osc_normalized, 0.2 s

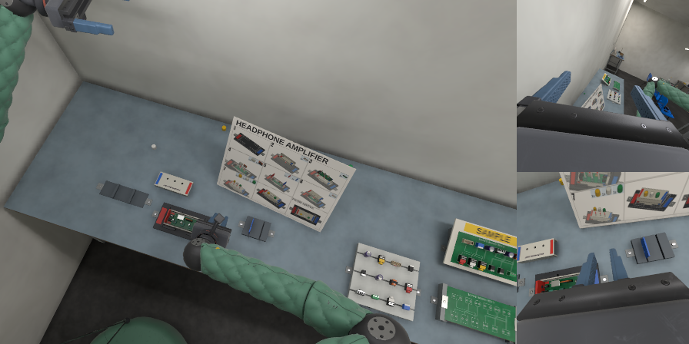R 653 -259 106, 72 -3 -70, -4 -100 0, 25. L 893 23 660, 15 -99 -7, -98 -16 14, 110. Camera 374 -404 1230, 39 5 -92, 26 -96 5

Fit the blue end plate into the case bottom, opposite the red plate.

[0.036, -0.287, -0.010, 0.007, 0.003, 0.006, 0.54, 0.000, -0.001, 0.000, 0.000, 0.000, 0.000, -1.00]
